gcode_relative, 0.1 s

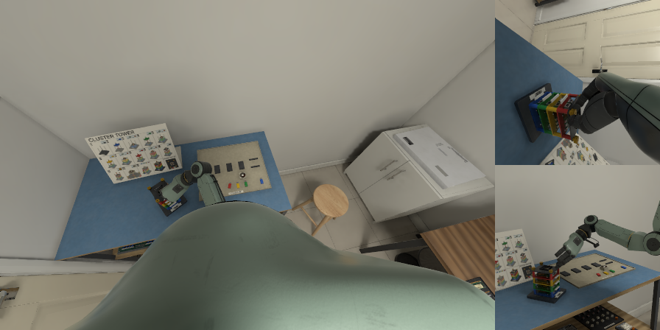R 502 303 158, 49 53 -69, -73 68 0, 2, tips 21 41 149, 23 71 150, 8 52 87, -13 49 77. Base. Camera 98 -14 941, 52 -11 -85, -20 -98 0

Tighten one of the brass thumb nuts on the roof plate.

G91 G1 X-0.4 Y-0.1 Z-0.1 A0.2 B-0.1 C-0.5 S0.0
M100 (thumb) -0.3 0.8 -1.2
M100 (index) 0.7 -1.2 -1.0
M100 (middle) 0.0 -0.3 -1.9
M100 (ring) 0.0 0.1 -1.6
